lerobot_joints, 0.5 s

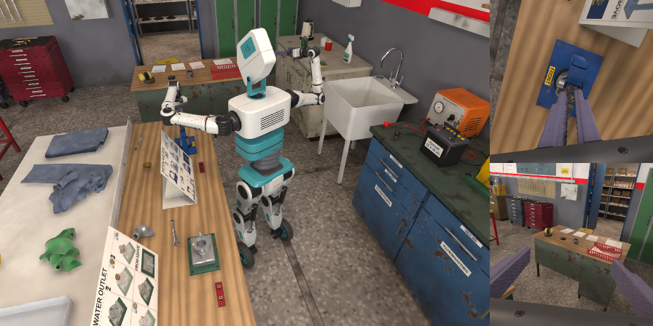R joints 9 67 66 118 -94 89 10, 390 -495 563, 98 8 -19, 7 -100 -6, 128. L joints 93 41 -83 78 -89 98 -139, 545 263 221, 0 -1 -100, -6 100 -1, 12. Torso joints 395. Base. Camera -1095 954 1235, 63 -46 -62, -61 -79 -2
{"right_j1.pos": 9.5, "right_j2.pos": 67.3, "right_j3.pos": 66.3, "right_j4.pos": 118.1, "right_j5.pos": -94.3, "right_j6.pos": 88.9, "right_j7.pos": 9.8, "right_grip.pos": 100, "left_j1.pos": 92.8, "left_j2.pos": 41.0, "left_j3.pos": -83.4, "left_j4.pos": 78.3, "left_j5.pos": -89.4, "left_j6.pos": 98.3, "left_j7.pos": -139.3, "left_grip.pos": 9, "t1.pos": 395.1, "forward.pos": 0.0, "left.pos": 0.0, "turn_left.pos": 0.0}

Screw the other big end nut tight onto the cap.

{"right_j1.pos": 9.3, "right_j2.pos": 66.7, "right_j3.pos": 66.4, "right_j4.pos": 118.5, "right_j5.pos": -94.5, "right_j6.pos": 89.0, "right_j7.pos": 9.6, "right_grip.pos": 100, "left_j1.pos": 92.8, "left_j2.pos": 40.9, "left_j3.pos": -83.9, "left_j4.pos": 78.5, "left_j5.pos": -89.6, "left_j6.pos": 98.0, "left_j7.pos": -161.5, "left_grip.pos": 21, "t1.pos": 398.0, "forward.pos": -0.2, "left.pos": -0.1, "turn_left.pos": 0.0}
